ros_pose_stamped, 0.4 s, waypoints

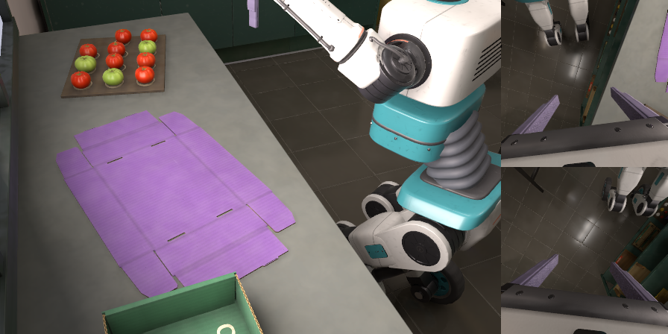R 472 -359 151, 0 0 -100, 0 100 0, 128. L 470 102 182, 0 0 -100, 0 100 0, 128. Base. Camera -346 1027 673, 54 -56 -63, -72 -69 0
right_pose: {position: {x: 0.4717, y: -0.3586, z: 0.1510}, orientation: {x: 0.000, y: -1.000, z: -0.001, w: 0.000}}
right_gripper: {position: 0.1280}
left_pose: {position: {x: 0.4698, y: 0.1018, z: 0.1818}, orientation: {x: 0.000, y: 1.000, z: 0.000, w: 0.000}}
left_gripper: {position: 0.1280}
base: {forward: 0.0000, left: 0.0000, turn_left: 0.000}

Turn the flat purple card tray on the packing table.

right_pose: {position: {x: 0.4726, y: -0.3579, z: 0.1508}, orientation: {x: 0.000, y: -1.000, z: 0.000, w: 0.000}}
left_pose: {position: {x: 0.4700, y: 0.1032, z: 0.1817}, orientation: {x: 0.000, y: 1.000, z: 0.000, w: 0.000}}
base: {forward: 0.0006, left: 0.0000, turn_left: 0.113}
